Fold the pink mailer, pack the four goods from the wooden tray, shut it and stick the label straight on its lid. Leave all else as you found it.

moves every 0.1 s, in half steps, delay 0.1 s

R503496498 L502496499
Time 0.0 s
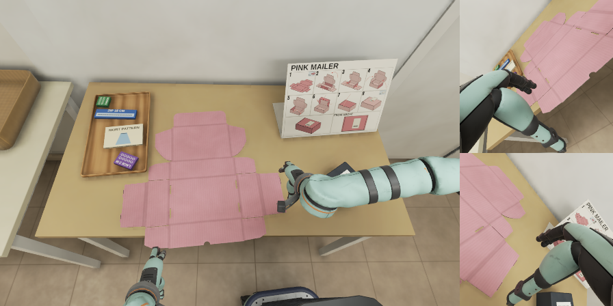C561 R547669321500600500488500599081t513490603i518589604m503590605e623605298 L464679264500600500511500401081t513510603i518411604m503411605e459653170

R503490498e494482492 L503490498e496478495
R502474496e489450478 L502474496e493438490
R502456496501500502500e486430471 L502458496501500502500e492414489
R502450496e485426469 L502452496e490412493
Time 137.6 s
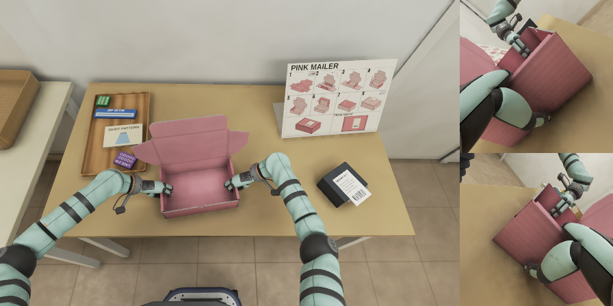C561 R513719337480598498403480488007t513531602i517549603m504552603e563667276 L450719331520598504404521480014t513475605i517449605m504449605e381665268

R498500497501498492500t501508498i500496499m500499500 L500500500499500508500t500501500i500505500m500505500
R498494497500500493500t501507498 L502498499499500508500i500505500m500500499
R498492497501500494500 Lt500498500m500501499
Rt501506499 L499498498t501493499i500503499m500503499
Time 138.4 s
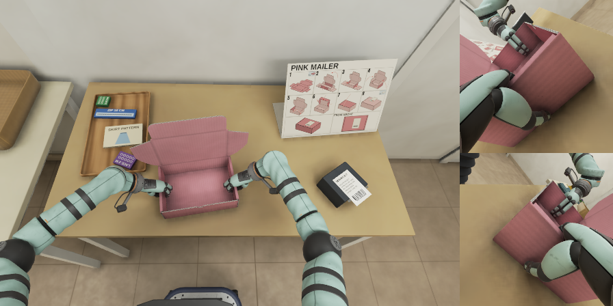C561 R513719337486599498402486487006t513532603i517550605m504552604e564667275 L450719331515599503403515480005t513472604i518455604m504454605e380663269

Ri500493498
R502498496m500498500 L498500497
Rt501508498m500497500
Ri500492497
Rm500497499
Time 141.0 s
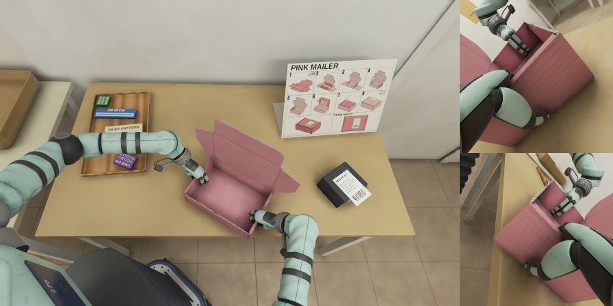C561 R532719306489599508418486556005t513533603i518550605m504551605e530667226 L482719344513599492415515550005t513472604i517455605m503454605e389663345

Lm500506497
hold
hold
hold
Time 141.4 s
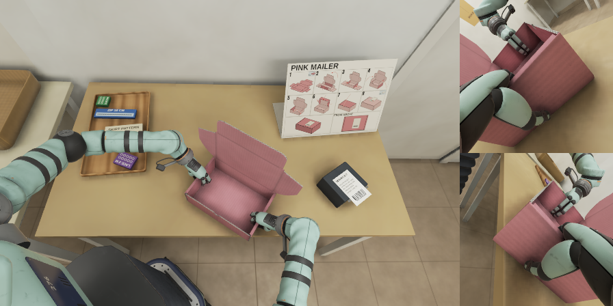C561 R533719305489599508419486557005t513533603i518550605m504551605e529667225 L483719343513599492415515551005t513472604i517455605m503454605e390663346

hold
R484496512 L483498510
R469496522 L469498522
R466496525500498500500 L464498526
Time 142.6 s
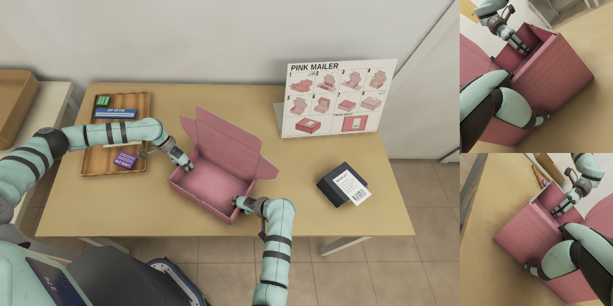C561 R516719320488599508418486555005t513532603i518550605m504551605e522668237 L465719357513599492414515549005t512472604i517455605m503454605e376661347

R492496503t500499500i500501500m500501500 Lt500501500i500499500m500499500
Rt500499500 Lt500501500
Rt500498500i500502500m500502500 Lt500501500i500498500m500498500
Rt500498500i500502500m500502500 Lt500502500i500497500m500497500
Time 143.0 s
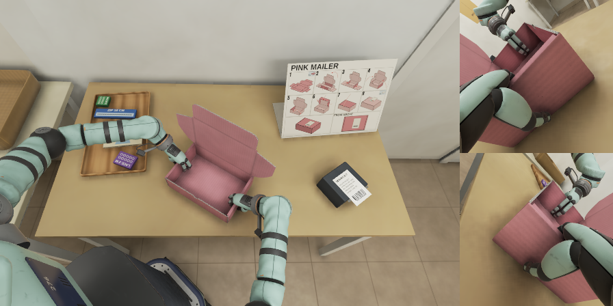C561 R515719320488599508418486555009t513530604i518552605m504553605e522668237 L464719358513599492414515549009t512474604i518453605m503453605e376661347

Lt500504500i500494500m500494500
Lt500504500i500493500m500494500
Rt500498500 Lt500502500i500495500
Rt500497500 Lt501499500
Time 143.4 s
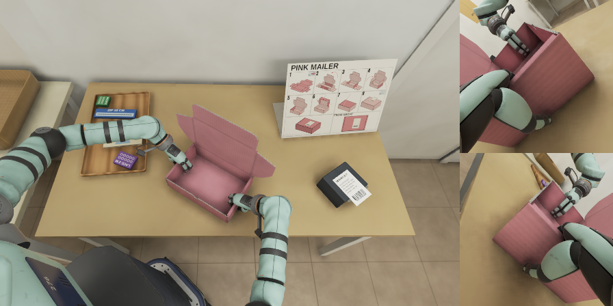C561 R515719320488599508418486555012t513529604i518553605m504554605e522668237 L464719358513599492414515549019t512478604i518446605m503446605e376661347

Rt500496500i500501500 Lm501499500
R499498498
R499496498t500495500i500503500m500503500 L499494498t500502500i500497500m500497500
R499482498i500504500 L499482498m500497500
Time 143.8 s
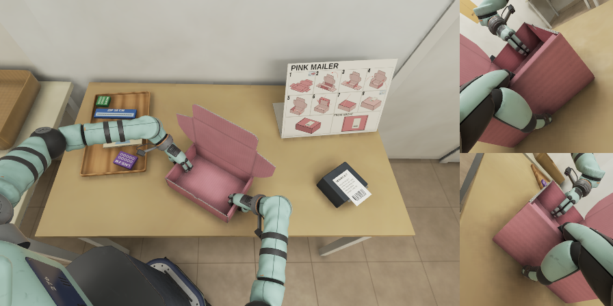C561 R515719320488599508418486555018t513524604i518554605m504555605e522668237 L464719358513599492414515549019t513477604i518445605m504445605e376660347

R499468498m500503500 L500464497
R498462497500500497500 L500436497504500505500
R498458497498500494500 L500412497508500511500
R500458497496500495500 L502402496508500514500
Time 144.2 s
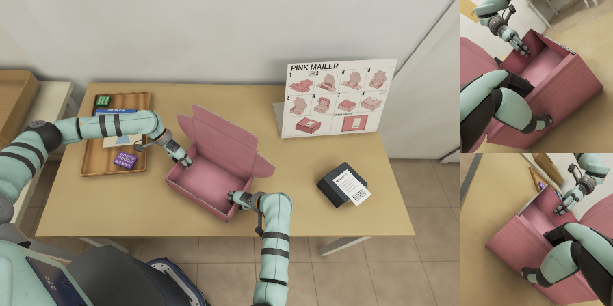C561 R515711321491599507418488556023t512522604i518558605m504558605e525665236 L464706358509600495414510549023t513479604i518443605m503443605e374652351

R499458498496498495500 L498404497507498513500t500503500i500497500m500497500
R499458498496500495500t500499501 L478426501506486508500t500509500i500491500m500491500e476440515
R499458498496500495500 L456448507505472504500t500514500i500486500m500486500
R498458497496500495500 L437470511502462499500t500517500i500483500m500484500
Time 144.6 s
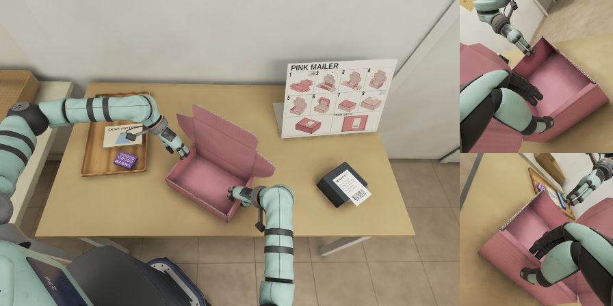C561 R515703321494600504417493555024t512521604i518558605m504558605e528661236 L460690359502600501408501539039t513486604i518435605m503434606e367639354

R498458497496500495500 L425486512499454496500t500518500i500483500m500483500
R498458497496500495500 L421492513501450494500t500517500i500484500m500482500
R499458496496502495500t500497500i500503500m500503500 L422494515503450493500t500514499i500488499m500486500
R500462490498504497500 L423496513501452494500
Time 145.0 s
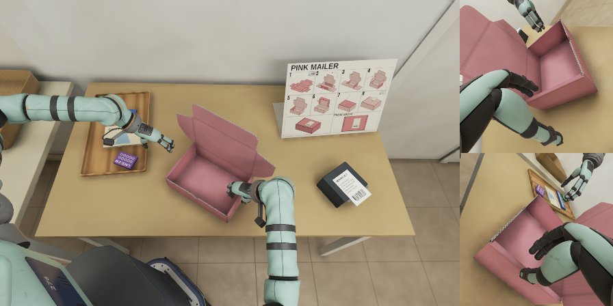C561 R515694320499600501417498556025t512520605i518558605m504558605e531656237 L442688363506600504400506503081t512507604i518413605m503413606e348628348

R501468484499508498500 L425496512502452496500
R502476476503516500500 L435498510500450497500
R503484470505522504500 L446500507497450500500
R505488466505526504500 L449502507498450501500i500499500
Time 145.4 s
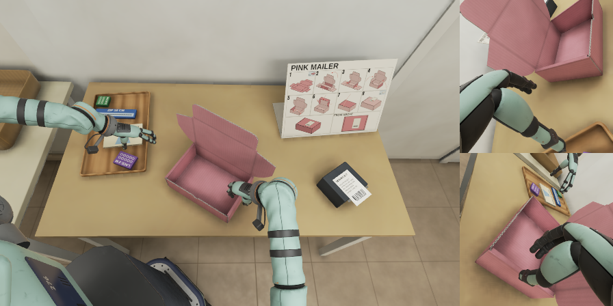C561 R515689316499600503424497565030t512518605i518561605m504561605e534656230 L428689365506600505406508466081t512511603i518412605m503410606e337617341

R504490465505526504500 L450502509498450501500
R503492463505526504500 L450502509497450500500
R503492463506526505500 L450504509499450498500
R503492463506524505500 L450504506500450500500
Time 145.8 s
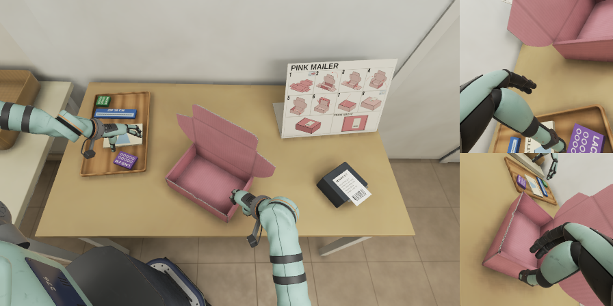C561 R516687309497600508439492579030t512518605i518561605m504561605e537659217 L417690368504600506425507434081t512511603i518411604m503410606e334611337

R504490465505524504500 L450504506498448501500
R504490465505526504500 L450506509497448500500
R503492463505526504500 L450506509497450500500
R503492463505526504500 L449504507498450501500
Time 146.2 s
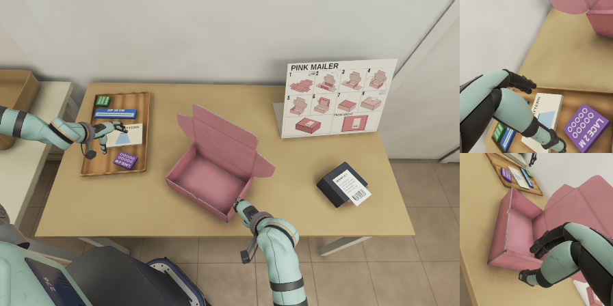C561 R517686301496599513456487589030t512518605i518561605m504561605e538660205 L405692370502600505456506410081t512511603i518411604m503410606e333608335

R503492463505526504500 L449504507498450501500
R504490465505526504500 L449506507498450501500
R503490466507526503500 L449506507498450501500
R503492463507526503500 L450506509497450500500
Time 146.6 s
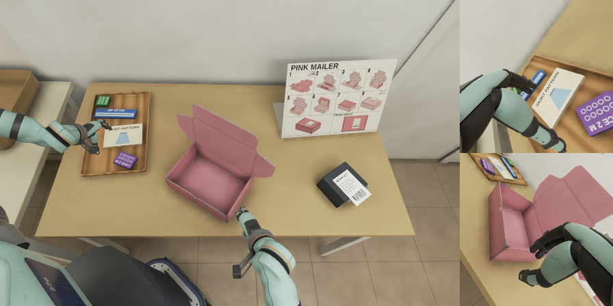C561 R517684294497598518476482595030t512518605i518561605m504561605e537661194 L394694372500600504492504400081t512511603i518411604m503410606e333607335

R503492466505522504500 L453504509497452500500
R502494479502514503500 L471500504500470500500
hold
L499498498
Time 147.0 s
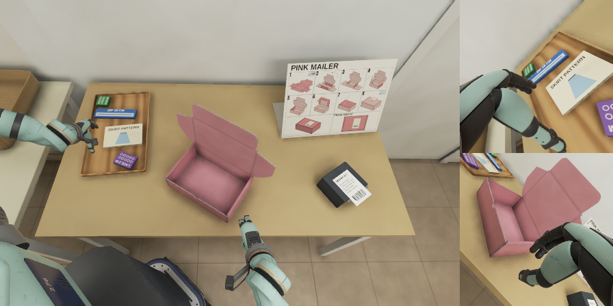C561 R518683289497598520487479597030t512518605i518561605m504561605e536662188 L388694374500600504515504401081t512511603i518411604m503410606e333607335

hold
hold
hold
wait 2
L500496497
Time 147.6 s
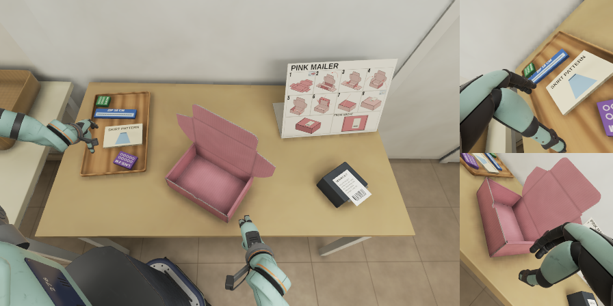C561 R518683290497598520487480597030t512518605i518561605m504561605e536662188 L388694374500600504515504401081t512511603i518411604m503410606e333607335

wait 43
Lt500501499i500498499m500500499
Lt500507497i500491496m500495497
Lt499513493i500484491m500489493
Lt500518488i500485489m500482488
Lt500514489i500488490m500487491
